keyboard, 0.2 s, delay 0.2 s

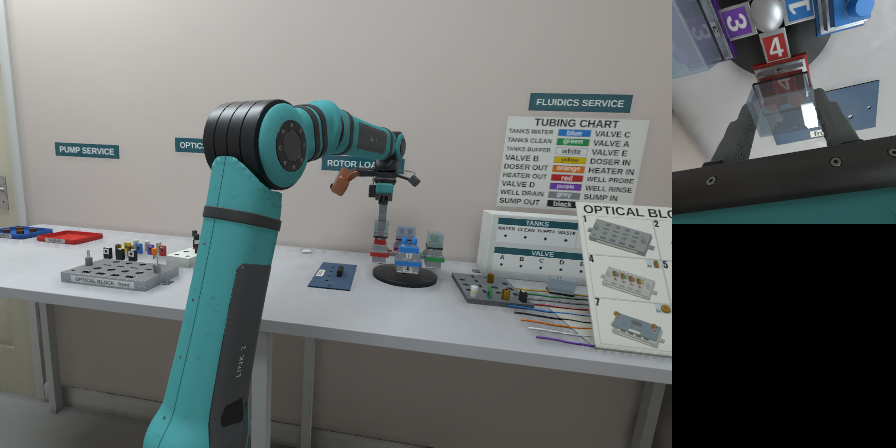R 144 157 969, -1 100 0, -15 -1 -99, 57. Base. Camera 312, 1 17 99, 100 -5 0

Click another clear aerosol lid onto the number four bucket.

> f2 w1 x10
